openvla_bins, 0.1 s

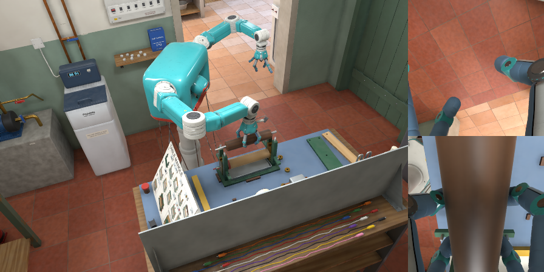R 219 22 1525, 7 74 67, -44 62 -64, 63, tips 0 -38 122, 38 0 122, 0 38 122, -38 0 122. L 358 -433 1957, 9 74 67, -78 47 -42, 52, tips 0 33 123, 92 0 112, 0 -33 123, -95 0 110. Base. Camera 1292, -8 -73 -67

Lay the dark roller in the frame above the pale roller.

128 138 137 128 129 129 97 128 128 128 128 128 128 128 128 128 128 128 128 128 128 128 128 128 128 105 128 128 128 128 128 128 128 128 128 128 128 128 128 128 128
